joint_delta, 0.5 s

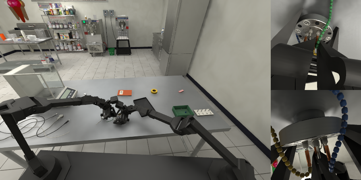R joints 55 62 37 44 42 -57, 397 177 23, 0 80 -59, -100 1 2, 64. L joints 32 10 112 38 38 -69, 400 168 57, 15 -54 -83, 97 26 0, 3. Camera -119 4 663, 81 3 -58, 4 -100 0

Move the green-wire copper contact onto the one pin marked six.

R501500500500500501494 L500482492489514519497
